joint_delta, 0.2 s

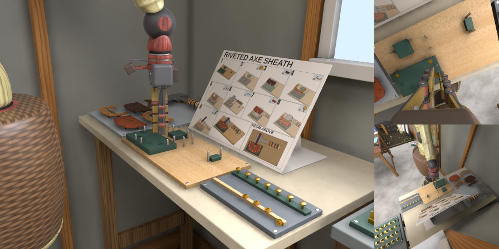R joints 15 9 38 108 -1 25 9, 454 -117 72, -1 0 -100, -41 -91 1, 10. Torso joints 284. Base. Camera -28 -859 371, 58 75 -32, 79 -61 0

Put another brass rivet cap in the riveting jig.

R493507507499507487494497 B500500500
